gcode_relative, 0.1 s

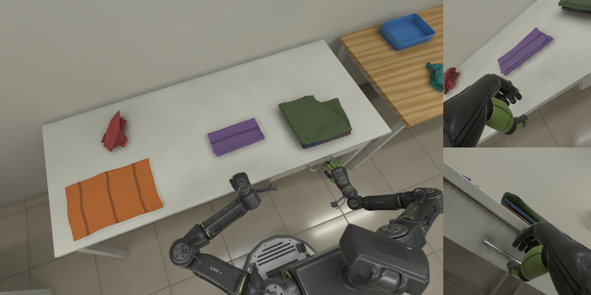R 432 -342 730, 74 2 -67, 67 0 74, 30, tips 15 26 124, 21 70 125, 4 71 125, -13 71 122, -28 73 110. L 457 123 907, 0 -7 -100, -100 5 0, 31, tips 15 -24 124, 21 -70 125, 4 -70 125, -13 -70 121, -27 -72 109. Base. Camera 149 324 2066, 41 -14 -90, -36 -93 -2

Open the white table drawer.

T1 G91 G1 X1.9 Y-0.6 Z-1.4 A0.0 B0.0 C0.0 S30.9
T2 G91 G1 X0.0 Y0.0 Z0.0 A0.0 B0.0 C0.0 S31.0
